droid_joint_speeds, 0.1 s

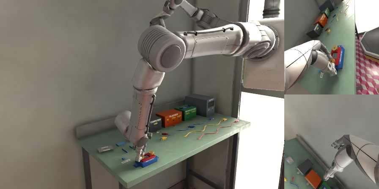R joints 102 40 -56 87 -109 99 -115, 619 10 563, 0 0 -100, 100 0 0, 104, tips 9 -10 133, 25 112 135, 7 113 135, -11 113 131. L joints 58 80 -119 96 6 22 42, 461 412 32, 1 0 -100, -31 95 0, 7, tips 17 -35 121, 18 -68 124, 7 -48 68, -11 -46 60. Torso joints 853. Camera -36 1087 522, 57 -79 -23, -82 -58 -2

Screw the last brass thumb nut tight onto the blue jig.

[0.00, 0.00, 0.00, 0.01, 0.00, 0.00, 0.01, 0.00, 0.000, 0.000, 0.000, 0.000, 0.000, 0.000, 0.000, 0.000, 0.000, 0.000, 0.000, 0.000, 0.16, -0.09, -0.18, -0.15, -0.23, 0.25, 0.00, 1.00, 0.000, 0.000, 0.000, 0.000, 0.000, 0.000, 0.000, 0.000, 0.000, 0.000, 0.000, 0.000, 0.000]
